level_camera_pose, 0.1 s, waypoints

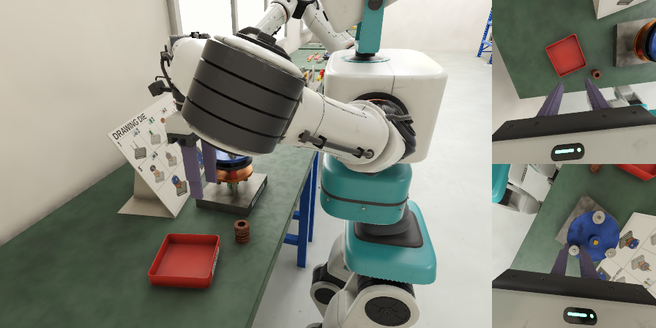R -25 376 867, 0 100 0, -99 0 -11, 24. L -102 328 537, 0 100 0, 35 0 94, 54. Base. Camera 1394, -2 47 88, 100 5 0
R494594467500600500401500489024 L474582384500600500535500594054 B500500500

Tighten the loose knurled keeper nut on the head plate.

R494594467500600500400500499033 L475582384500600500535500594054
